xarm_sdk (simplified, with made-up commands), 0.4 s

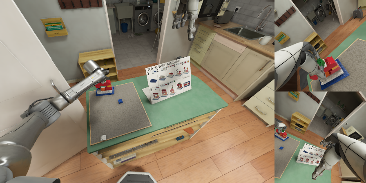R 583 -145 591, 0 0 -100, 99 16 0, 104, tips 9 -10 133, 25 112 135, 6 113 135, -11 113 131. L 786 306 144, 2 0 -100, -99 -17 -2, 14, tips 16 -30 121, 18 -71 123, 7 -49 68, -11 -47 60. Base. Camera 134 3 737, 67 3 -74, 4 -100 0
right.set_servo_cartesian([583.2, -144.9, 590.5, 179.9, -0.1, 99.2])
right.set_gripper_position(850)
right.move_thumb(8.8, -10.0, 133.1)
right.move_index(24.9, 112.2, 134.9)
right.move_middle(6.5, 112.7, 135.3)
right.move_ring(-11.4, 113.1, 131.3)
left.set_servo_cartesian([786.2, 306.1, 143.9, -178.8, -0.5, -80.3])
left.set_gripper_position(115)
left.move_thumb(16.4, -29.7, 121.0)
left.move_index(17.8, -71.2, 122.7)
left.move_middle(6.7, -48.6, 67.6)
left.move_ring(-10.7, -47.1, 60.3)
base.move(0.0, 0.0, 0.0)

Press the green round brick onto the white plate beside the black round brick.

right.set_servo_cartesian([584.6, -144.6, 590.1, 179.9, -0.1, 99.2])
right.move_middle(6.5, 112.7, 135.4)
left.set_servo_cartesian([786.1, 306.0, 139.7, -179.2, -0.4, -80.3])
left.set_gripper_position(0)
left.move_thumb(16.3, -33.6, 120.1)
left.move_index(18.4, -66.6, 121.5)
left.move_middle(6.7, -48.3, 67.9)
left.move_ring(-10.7, -46.4, 60.6)
